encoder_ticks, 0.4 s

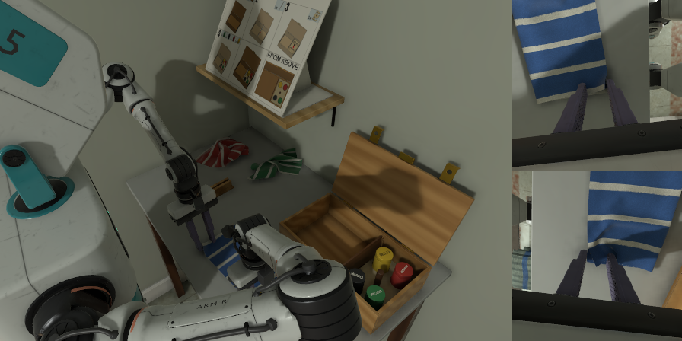R joints 108 34 -128 118 -89 59 -14, 374 -150 21, 0 0 -100, 100 5 0, 35. L joints 107 31 -127 123 87 -49 1, 351 90 21, 1 -17 -98, -100 -6 0, 35. Torso joints 320. Base. Camera 143 -538 818, 41 65 -64, 82 -58 -5
3275,2430,593,3394,1032,2716,1893,35,3264,2406,600,3444,3037,1494,2059,35,320,0,0,2048

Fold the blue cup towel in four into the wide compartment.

3294,2439,606,3403,1054,2734,1885,35,3284,2415,615,3454,3064,1478,2048,35,320,0,0,2048
